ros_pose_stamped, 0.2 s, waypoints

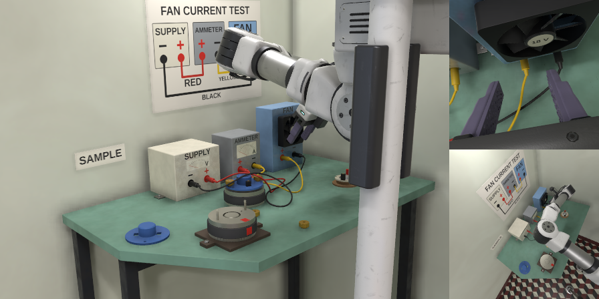R 751 -356 114, 59 4 -81, 5 -100 -1, 51. Base. Camera -249 675 435, 77 -59 -24, -61 -79 -3
pose: {position: {x: 0.7507, y: -0.3557, z: 0.1139}, orientation: {x: -0.951, y: -0.025, z: -0.308, w: 0.011}}
gripper: {position: 0.0506}
base: {forward: 0.0000, left: 0.0000, turn_left: 0.000}

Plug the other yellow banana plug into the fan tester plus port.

pose: {position: {x: 0.7284, y: -0.3574, z: 0.1509}, orientation: {x: -0.951, y: -0.024, z: -0.308, w: 0.011}}
gripper: {position: 0.0601}
base: {forward: 0.0003, left: -0.0001, turn_left: 0.000}
